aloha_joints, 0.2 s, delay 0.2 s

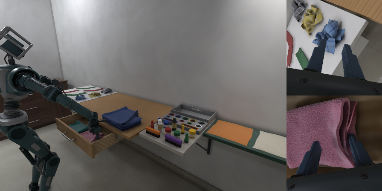R joints 49 78 -94 71 -52 43 -31, 360 -520 760, 18 31 -93, 1 -95 -32, 48. L joints 109 84 -131 135 20 -40 -171, 452 282 1002, 79 -18 -58, -61 -29 -74, 29. Torso joints 441. Base. Camera -163 -1512 1403, 71 64 -29, 67 -74 -1
[1.894, 1.461, -2.295, 2.357, 0.342, -0.694, -2.993, 0.27, 0.859, 1.364, -1.636, 1.239, -0.913, 0.748, -0.536, 0.44, 0.441, 0.000, 0.000, 0.000]

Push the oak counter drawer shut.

[1.894, 1.462, -2.295, 2.357, 0.342, -0.694, -2.993, 0.27, 0.903, 1.413, -1.636, 1.309, -1.010, 0.755, -0.448, 0.45, 0.441, 0.000, 0.000, 0.000]
